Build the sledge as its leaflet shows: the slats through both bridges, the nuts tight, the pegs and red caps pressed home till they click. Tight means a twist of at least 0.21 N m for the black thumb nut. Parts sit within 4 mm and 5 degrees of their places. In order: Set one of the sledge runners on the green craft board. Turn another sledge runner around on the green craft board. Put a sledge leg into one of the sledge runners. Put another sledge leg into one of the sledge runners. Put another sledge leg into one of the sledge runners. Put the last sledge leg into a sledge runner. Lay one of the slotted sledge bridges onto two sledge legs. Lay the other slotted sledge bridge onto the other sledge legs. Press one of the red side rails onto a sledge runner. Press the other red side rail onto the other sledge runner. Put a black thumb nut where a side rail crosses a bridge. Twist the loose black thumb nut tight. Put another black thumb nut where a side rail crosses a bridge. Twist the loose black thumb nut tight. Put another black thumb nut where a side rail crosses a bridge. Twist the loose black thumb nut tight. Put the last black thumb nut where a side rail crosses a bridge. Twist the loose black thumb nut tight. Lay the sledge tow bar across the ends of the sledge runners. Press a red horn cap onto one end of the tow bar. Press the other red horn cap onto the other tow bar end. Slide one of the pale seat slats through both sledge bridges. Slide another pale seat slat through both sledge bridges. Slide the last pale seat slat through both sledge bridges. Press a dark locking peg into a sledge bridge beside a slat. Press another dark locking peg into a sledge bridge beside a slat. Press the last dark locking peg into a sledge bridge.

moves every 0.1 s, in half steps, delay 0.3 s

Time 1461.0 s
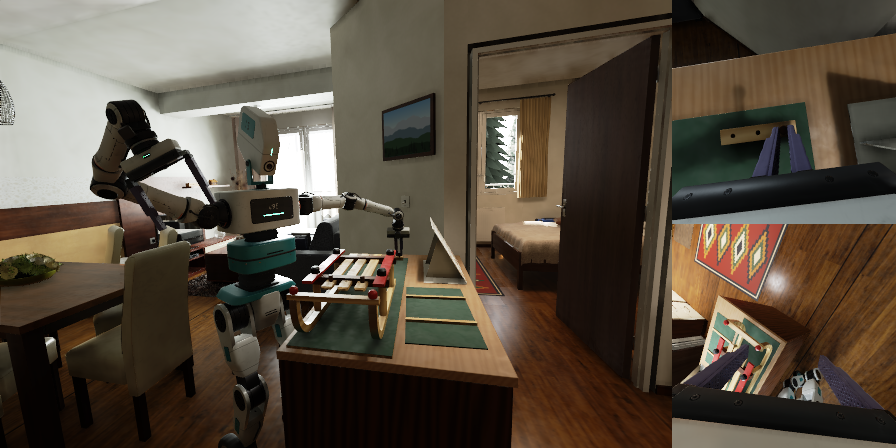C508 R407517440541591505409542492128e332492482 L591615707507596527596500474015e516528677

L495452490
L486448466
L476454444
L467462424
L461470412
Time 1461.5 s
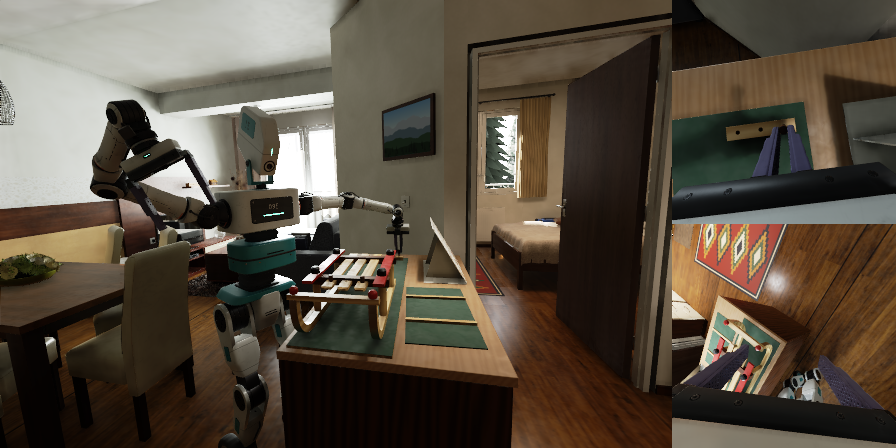C508 R407517440541591505409542492128e332492482 L590608705507596527596500474015e513527680

L458472407e479504514
L459472405e489508507
L459474405e497506501
L459474405
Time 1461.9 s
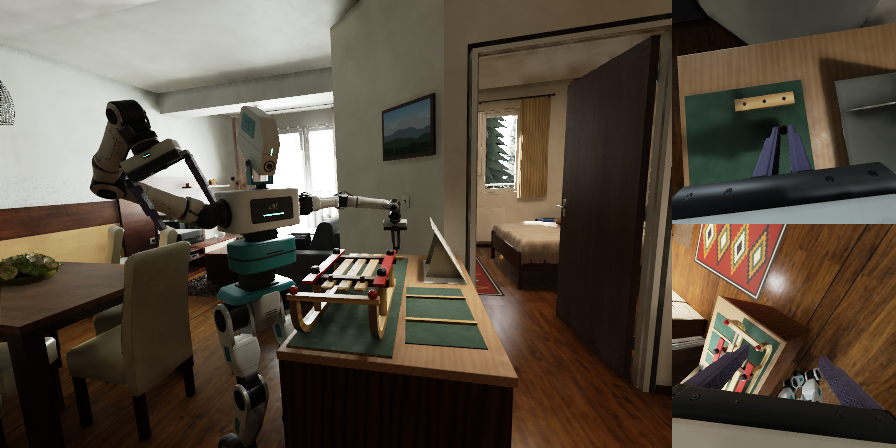C508 R407517440541591505409542492128e332492482 L583600688508596527596499474015e505527686

L460474403
L458474402
L458474402
L459472405
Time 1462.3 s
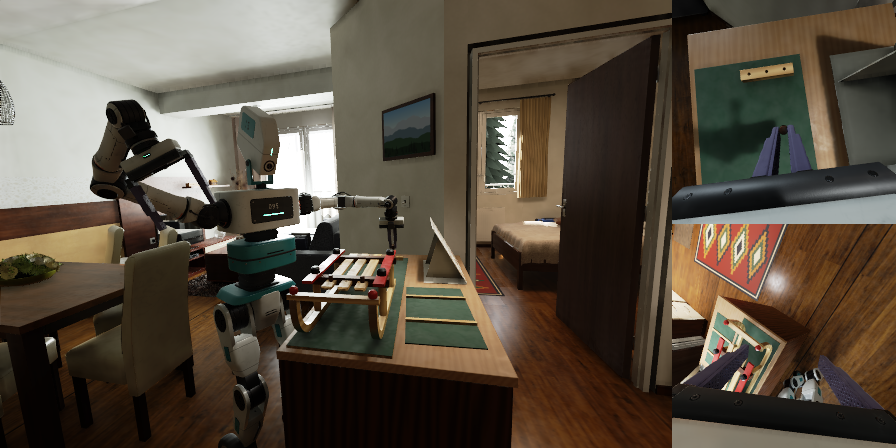C508 R407517440541591505409541492128e332492482 L574594667508596527596499474015e504528687

L459472405
L459474405
L459474405
L459472405
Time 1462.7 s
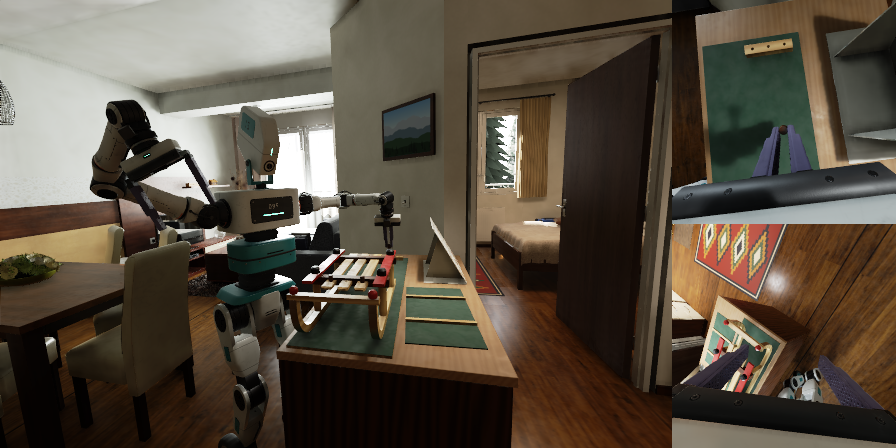C508 R407517440541591505409542492128e332492482 L565587646508596527596499474015e508527684

L458472407
L460474408
L461472406e544480434
L461474406e543476430
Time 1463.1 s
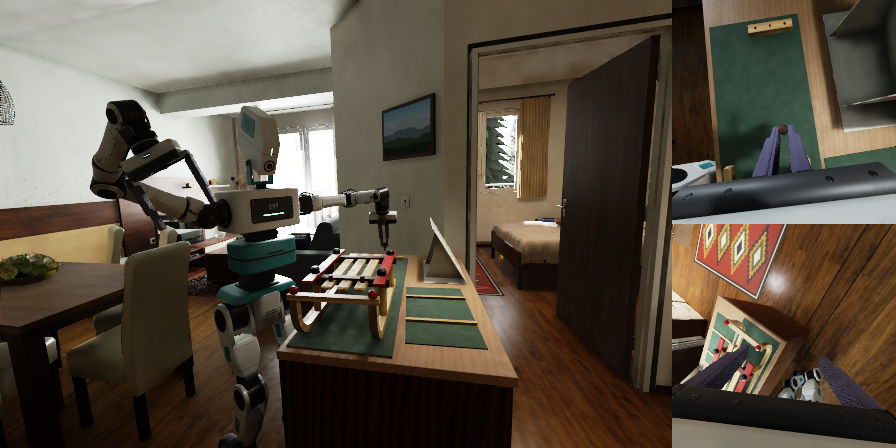C508 R407517440541591505409542492128e332492482 L556581625508596527596500474015e517525676

L461476406e539474424
L459480405e536478419
L459484405e531474417
L457492404e522458411
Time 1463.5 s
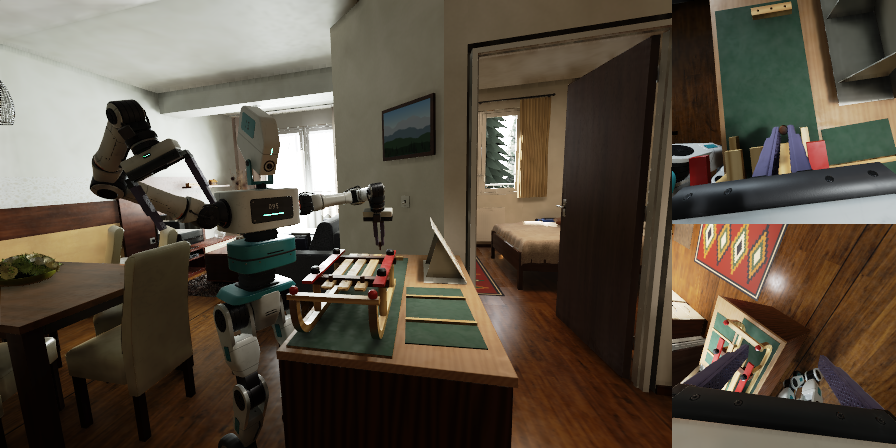C508 R407517440541591505409542492128e332492482 L546575602508596527596500474015e529519657

L460494403e512444409
L460496403e505446405
L460498403
L460500403
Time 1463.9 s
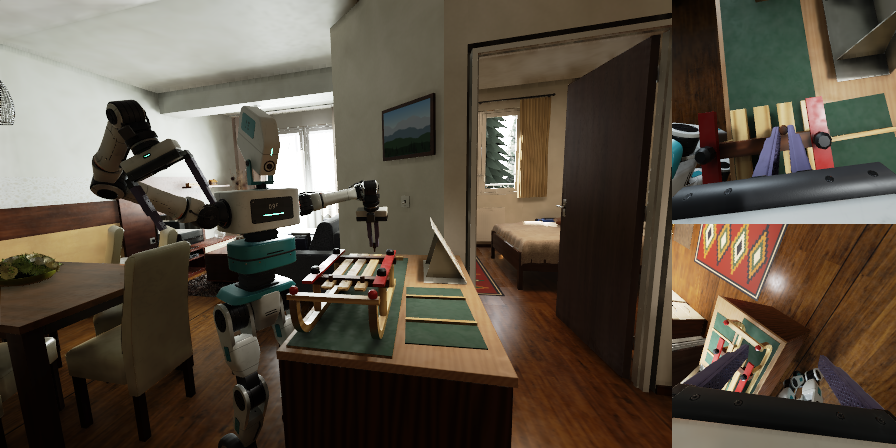C508 R407517440541591505409542492128e332492482 L538572583507596528597500474015e534514642

L460502403
L460502403
L457502404500500500500
L458500402
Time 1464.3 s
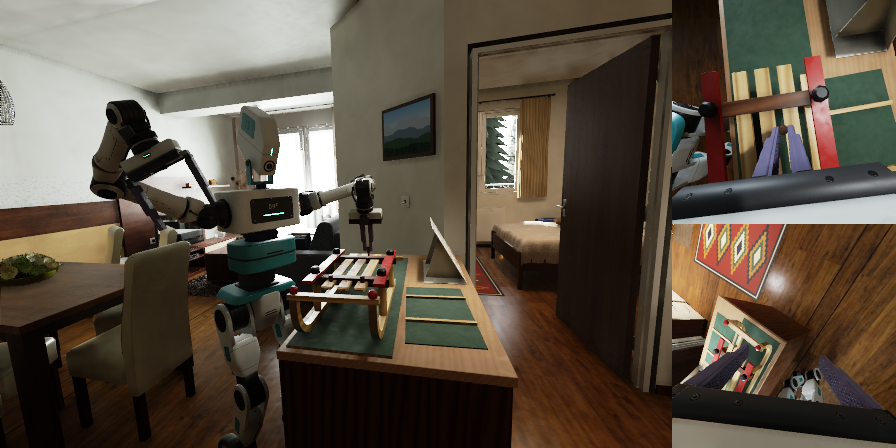C508 R407517440541591505409541492128e332492482 L529572562507596527597500474015e534506620

L460500403e463494406
L460500403
L460500403
L460500403
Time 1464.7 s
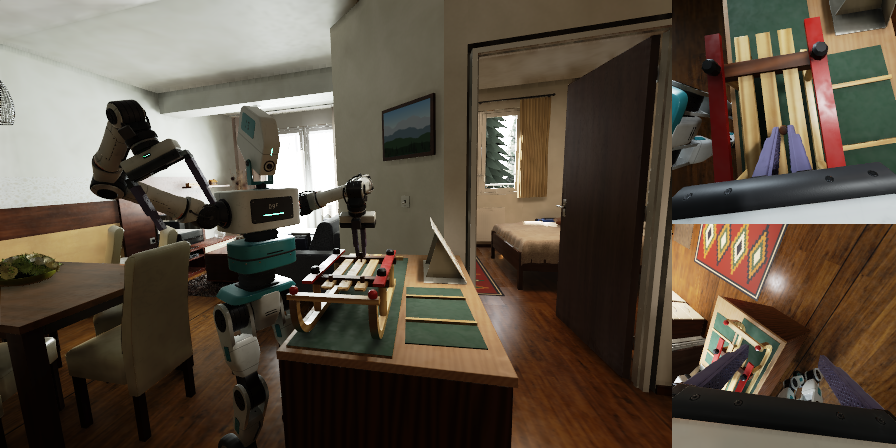C508 R407517440541591505409541492128e332492482 L520572540507596528597501474015e530505598

L461502406
L465504411
L473508433
L484512457
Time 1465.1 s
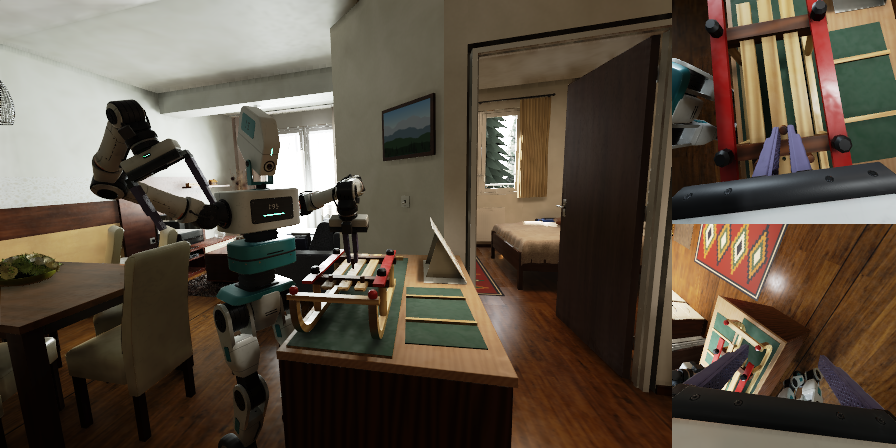C508 R407517440541591505409541492128e332492482 L509572516507596528597501474015e514507572

L495510477
L499506489
hold
hold
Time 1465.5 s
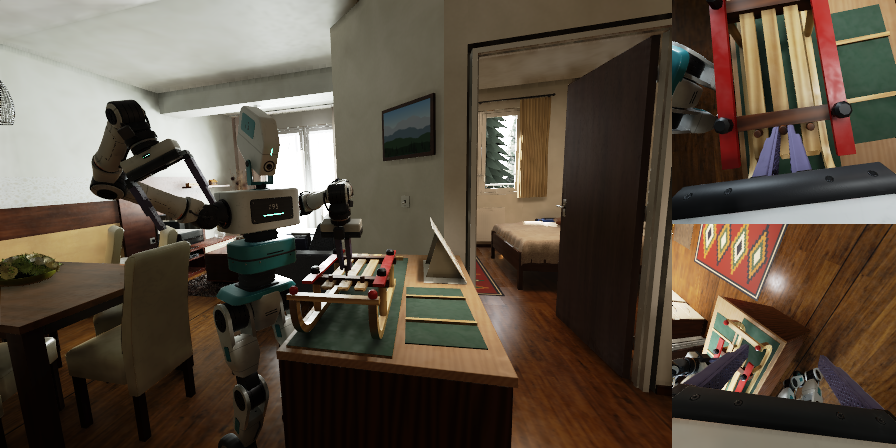C508 R407517440541591505409542492128e332492482 L505574506507596528597500474015e505510563

hold
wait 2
L499512502
L499522504
L499524504
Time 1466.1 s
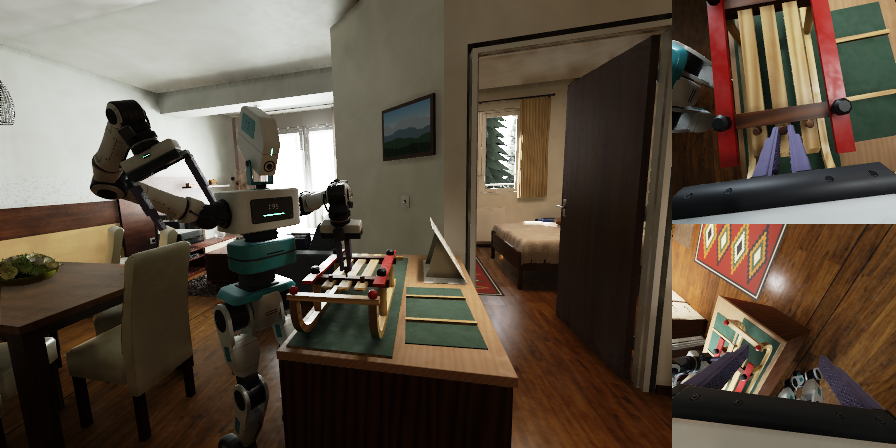C508 R407517440541591505409542492128e332492482 L505574505507596527597500474015e503510561

L499520502
hold
L500504500
L500500500498500499500
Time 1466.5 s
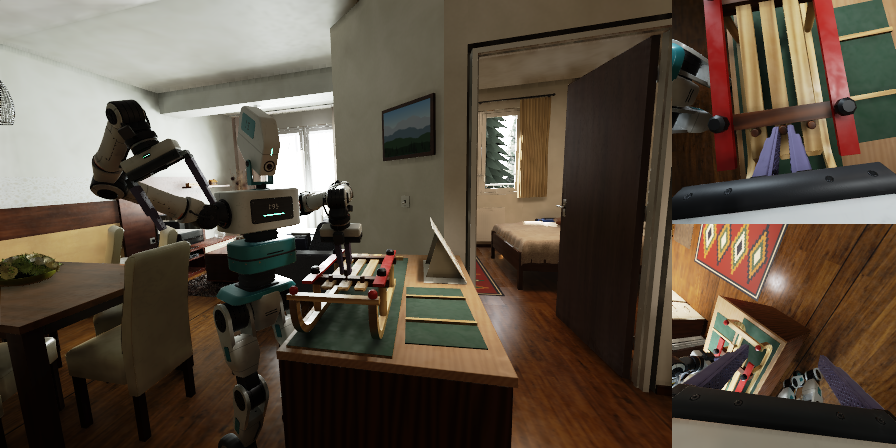C508 R407517440541591505409542492128e332492482 L505578505507596527597500474015e505512562

L500500500
hold
hold
L499504497
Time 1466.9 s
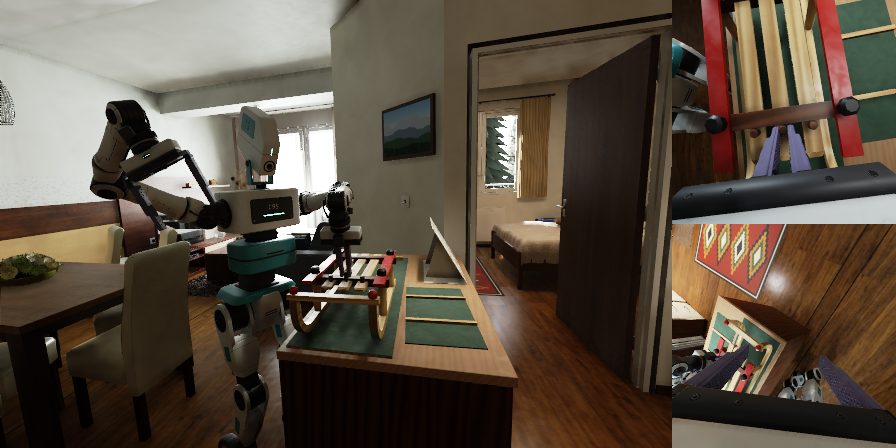C508 R407517440541591505409542492128e332492482 L504579505507596527597500474015e505512562

L499506497
L501510498
L501510498
L501510498
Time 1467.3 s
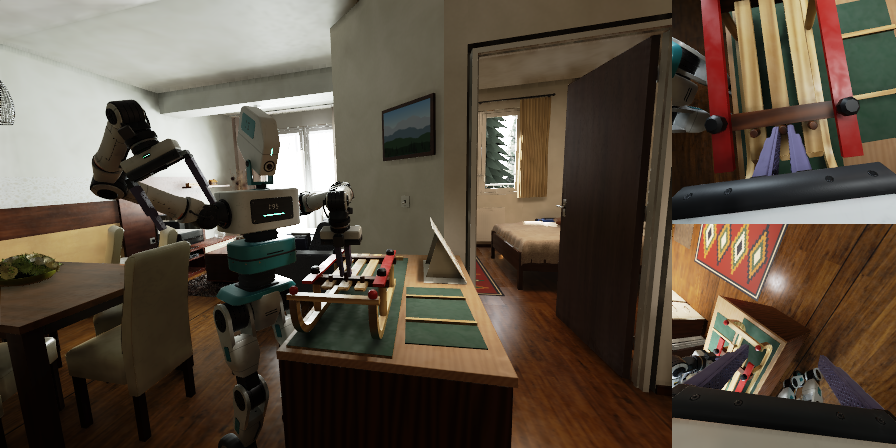C508 R407517440541591505409542492128e332492482 L504580505507596527597500474015e505512562

hold
hold
hold
L501506498
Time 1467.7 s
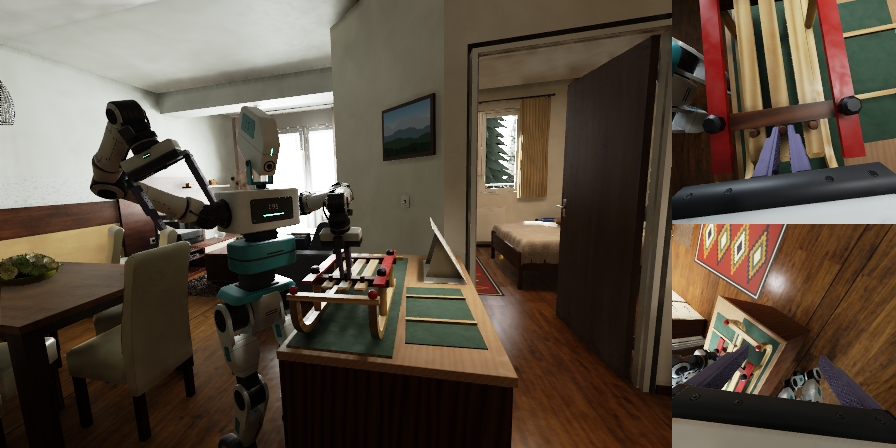C508 R407517440541591505409542492128e332492482 L504581505507596527597500474015e505513562

L501512498
L501516498
L501518498
L500518500
hold
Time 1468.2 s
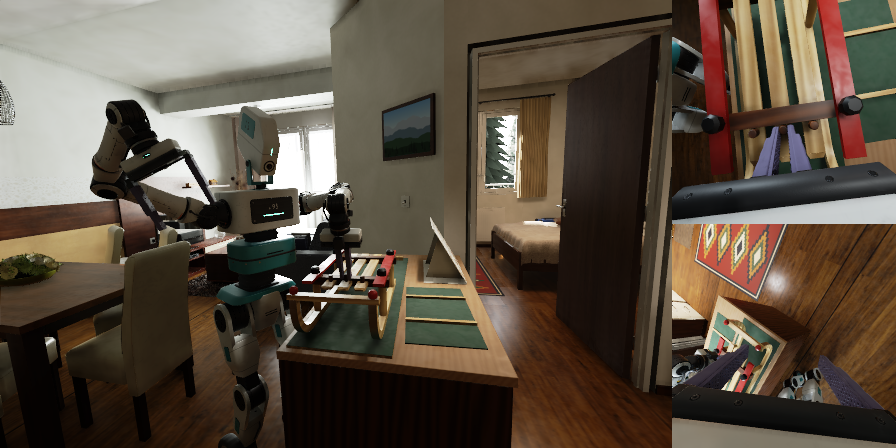C508 R407516440541591505409542492128e332492482 L504582505507596527597500474015e505514562

hold
hold
L501504498
L500500500
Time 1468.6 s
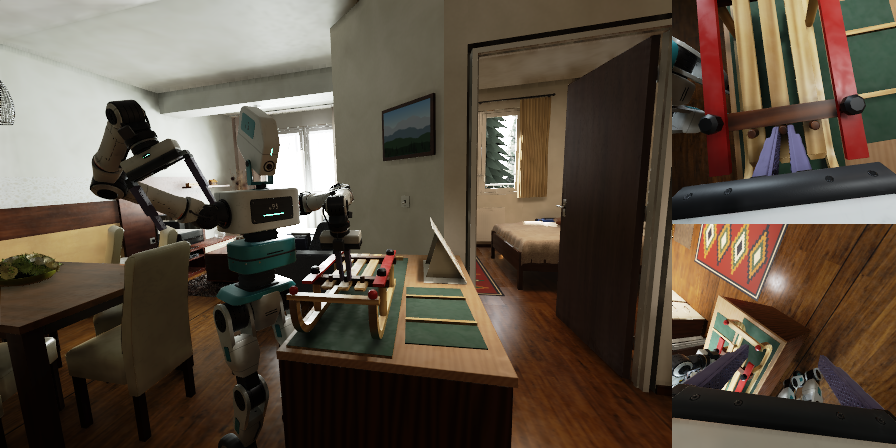C508 R407517440541591505409542492128e332492482 L504583505508596527597499474015e505514562

L500496500
L500492500
hold
hold
L500500500
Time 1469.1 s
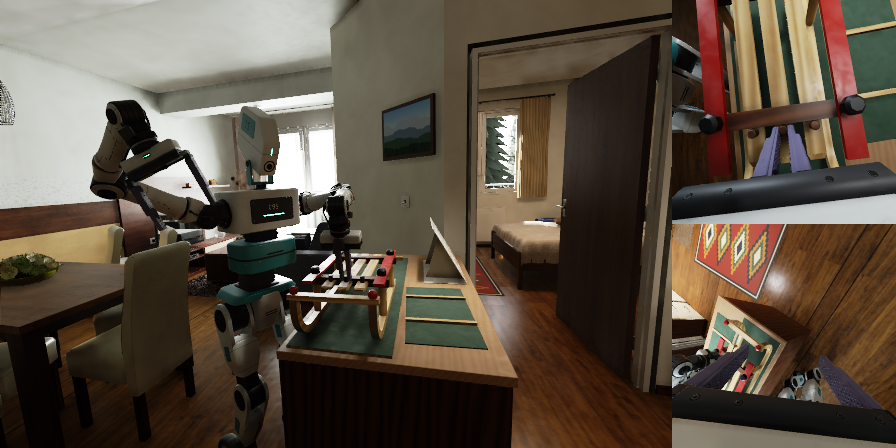C508 R408517440541591505409542492128e332492482 L504583505507596527597500474015e506514562

hold
hold
hold
L500500500500500500513
hold
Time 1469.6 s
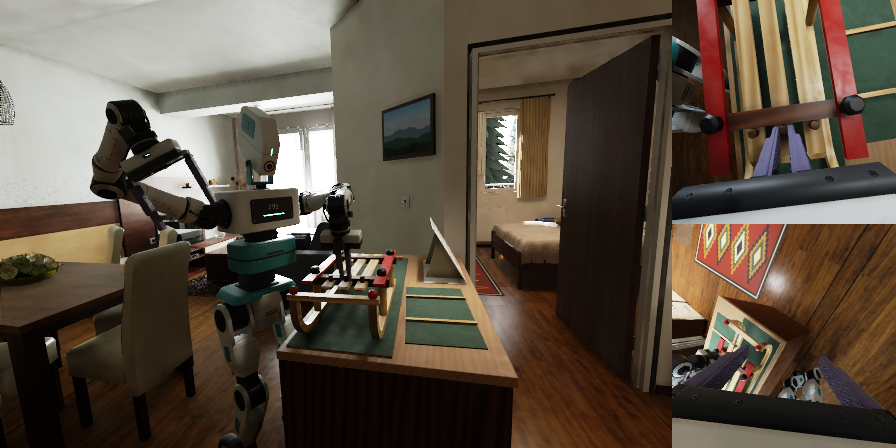C508 R407517440541591505409542492128e332492482 L504583505507596527597500474015e506514562

hold
hold
hold
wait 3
L500482500
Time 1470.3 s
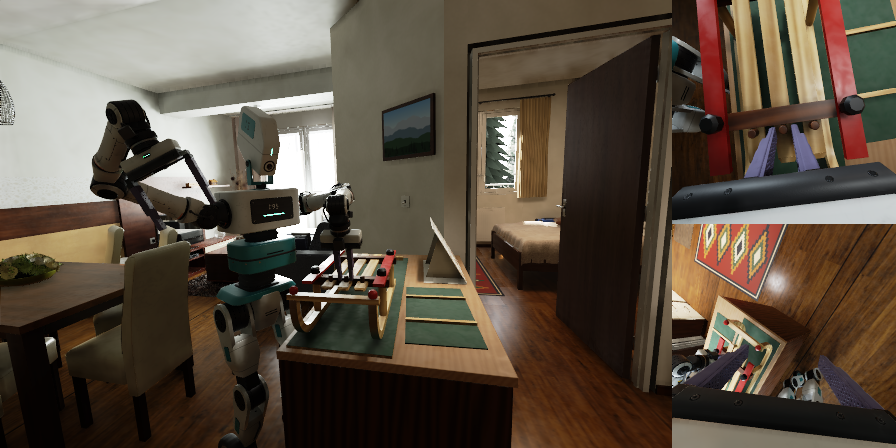C508 R407517440541591505409542492128e332492482 L504583505507596526597500474028e506514562

L499460502
L497440503
L491428508502500501520
L482420515e492450512
L472420522500500500536e493432521
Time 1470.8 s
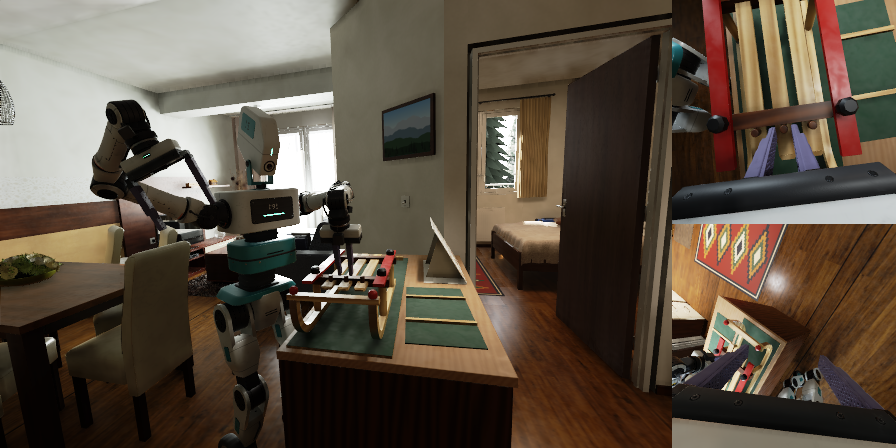C508 R407517440541591505409542492128e332492482 L504577505507596526597500474028e505512563

L468426528e491426527
L470434528500500500540e490438524
L478452522502500501524e488456517
L485470514e488470511
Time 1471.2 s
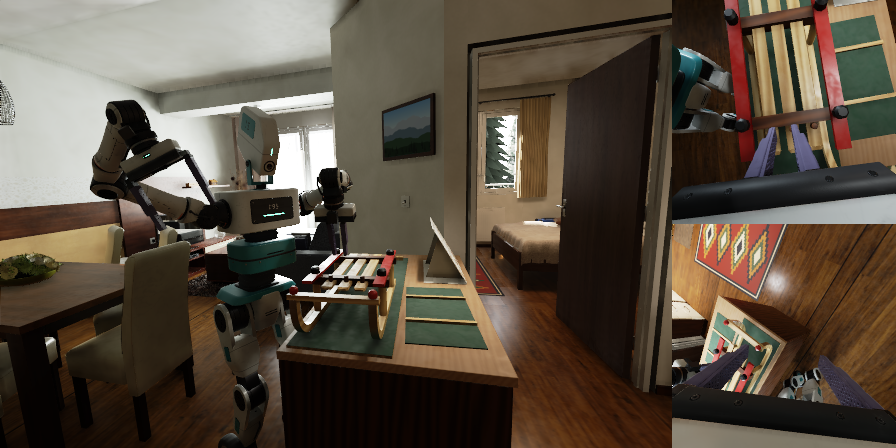C508 R407517440541591505409542492128e332492482 L499559509508596526596500474036e504500565

L492484506e492484506
L497494503e496494501
hold
hold
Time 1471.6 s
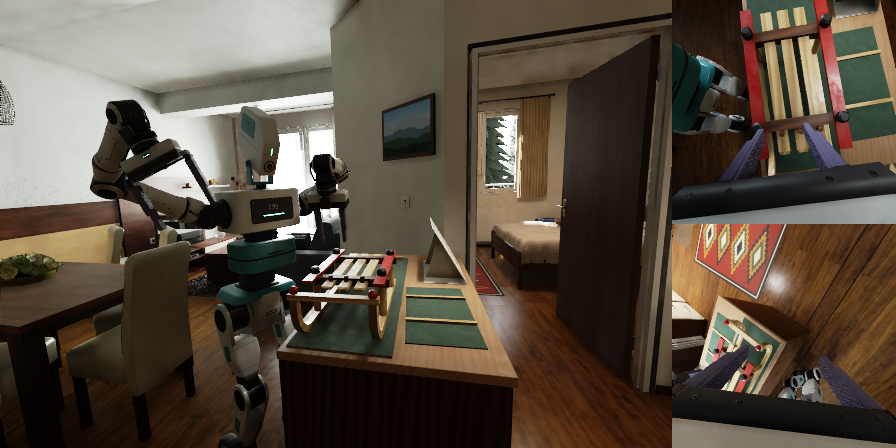C508 R407516440541591505409542492128e332492482 L495550513508596527596500474070e502489570

hold
L498500499
hold
hold
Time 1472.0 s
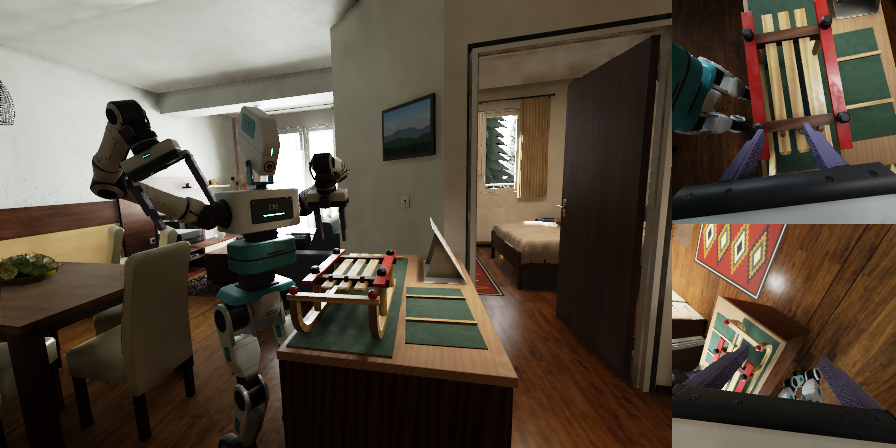C508 R407517440541591505409542492128e332492482 L495550514507596527597500474070e501488570

hold
hold
hold
hold
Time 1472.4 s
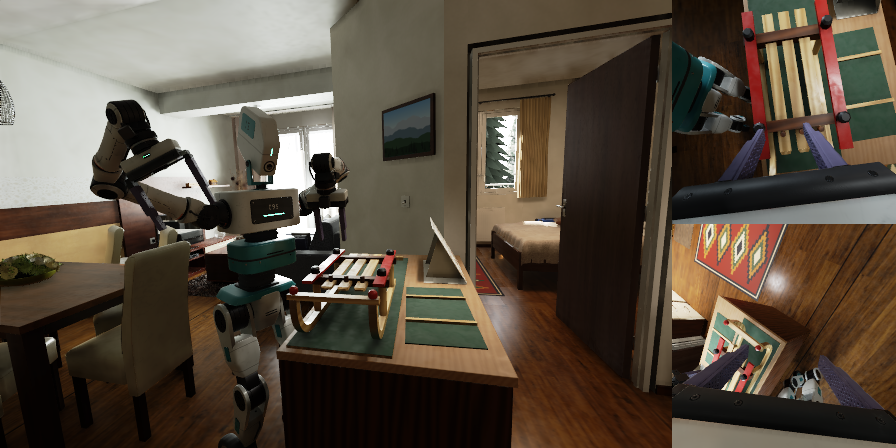C508 R407517440541591505409542492128e332492482 L495550514507596527597500474070e501489570

done
